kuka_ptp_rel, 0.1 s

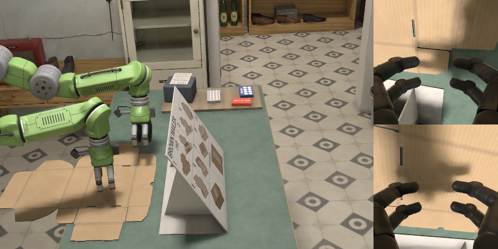R joints -19 7 66 20 39 -113 -45, 552 -28 43, -1 3 -100, -20 98 3, 46, tips 18 -31 131, 18 31 131, -18 31 131, -18 -31 131. L joints 3 39 13 46 54 -122 -50, 647 177 48, -1 -21 -98, 1 98 -21, 46, tips 18 31 130, 18 -31 130, -18 -31 130, -18 31 130. Torso joints 775. Base. Camera 897 -1300 949, -5 87 -49, 100 3 -6

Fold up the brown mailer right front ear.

R: PTP_REL {A1 -0.08, A2 0.92, A3 -3.07, A4 1.29, A5 -0.63, A6 1.26, A7 -0.57}
R: GRIP(46.2)
L: PTP_REL {A1 -0.02, A2 0.45, A3 0.18, A4 -2.86, A5 -1.49, A6 2.94, A7 -2.03}
L: GRIP(46.2)
SET_torso({t1 -1.5})
